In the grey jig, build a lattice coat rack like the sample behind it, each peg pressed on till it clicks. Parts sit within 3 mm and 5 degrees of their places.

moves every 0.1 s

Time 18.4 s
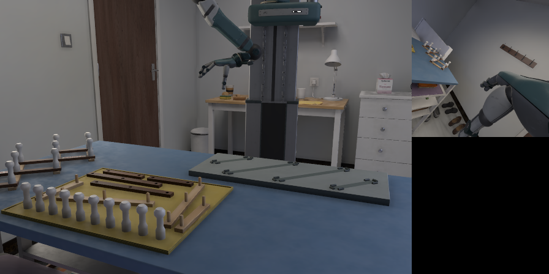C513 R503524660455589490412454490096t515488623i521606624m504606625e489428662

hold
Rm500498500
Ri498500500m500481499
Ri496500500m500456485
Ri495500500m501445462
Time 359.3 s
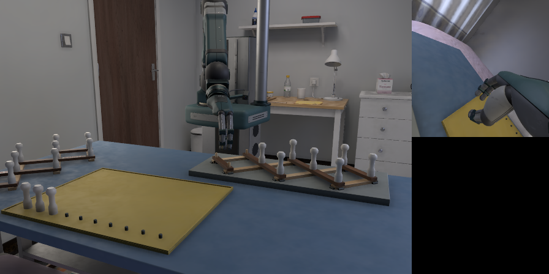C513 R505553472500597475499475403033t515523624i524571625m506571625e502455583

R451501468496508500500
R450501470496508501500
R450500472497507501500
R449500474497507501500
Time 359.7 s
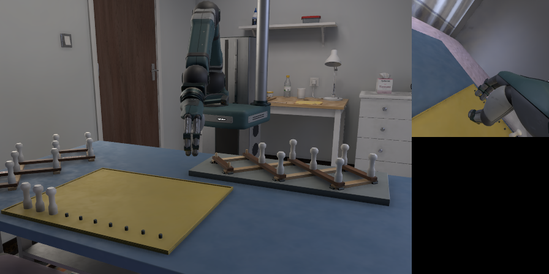C513 R485553459496596471489470405033t515523624i524571625m506571625e495462576

R448500476497508501500
R446500478496508501500
R446500479496507501500
R446500481497507501500
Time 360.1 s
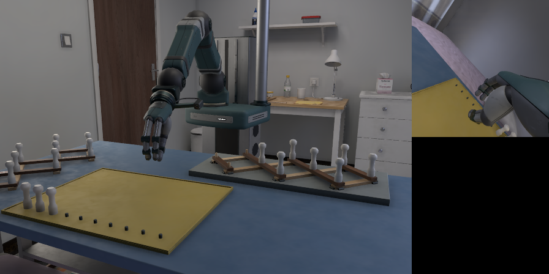C513 R463553449492594467479466408033t515523624i524571625m506571625e487471569

R446500483497507501500
R445500485497507501500
R444500486497507501500
R444501488497507501500
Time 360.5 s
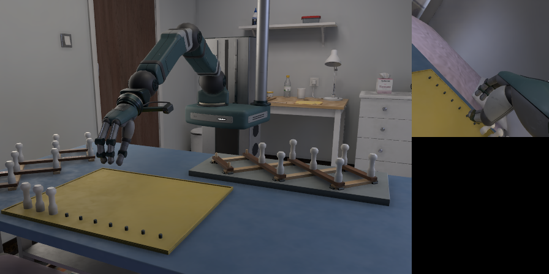C513 R440553442488593465470463412033t515523624i524571625m506571625e478482565

R444501490497507501500
R445502492497506501500
R448505493497506501500
R457510496498505501500
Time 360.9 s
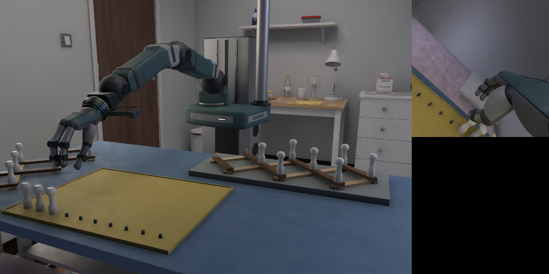C513 R417554438484592463462460417033t515523624i524571625m506571625e469498562

R468513498498503501500
R482513499499502501500
R492511499
R498507500
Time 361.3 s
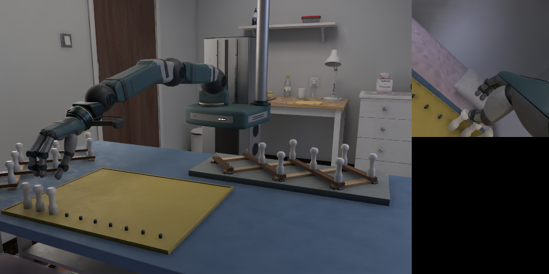C513 R409559438482591463460459418033t515523624i524571625m506571625e465510561

hold
hold
hold
R499507500
